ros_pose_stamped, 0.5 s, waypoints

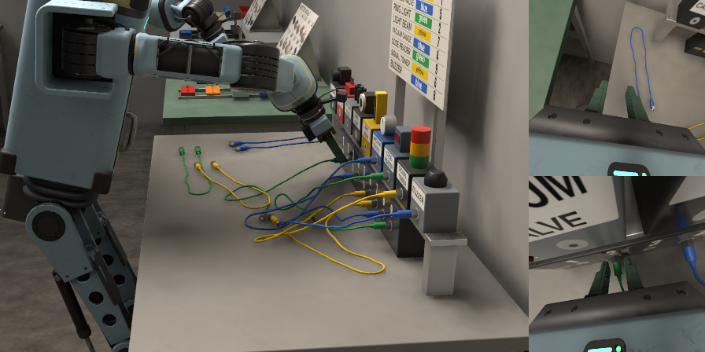R 592 14 58, 54 0 -84, 1 -100 1, 26. L 365 416 196, 56 1 -83, 2 -100 0, 33. Base. Camera 247 -1784 649, 8 94 -33, 100 -9 0
right_pose: {position: {x: 0.5924, y: 0.0140, z: 0.0578}, orientation: {x: 0.960, y: 0.006, z: 0.281, w: 0.001}}
right_gripper: {position: 0.0258}
left_pose: {position: {x: 0.3655, y: 0.4162, z: 0.1957}, orientation: {x: -0.955, y: -0.009, z: -0.296, w: 0.002}}
left_gripper: {position: 0.0328}
base: {forward: 0.0000, left: 0.0000, turn_left: 0.000}

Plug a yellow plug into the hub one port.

right_pose: {position: {x: 0.5606, y: 0.0125, z: 0.0907}, orientation: {x: 0.960, y: 0.007, z: 0.279, w: 0.004}}
right_gripper: {position: 0.0328}
left_pose: {position: {x: 0.3600, y: 0.3923, z: 0.1888}, orientation: {x: -0.945, y: 0.140, z: -0.292, w: -0.043}}
base: {forward: 0.0001, left: 0.0000, turn_left: 0.000}
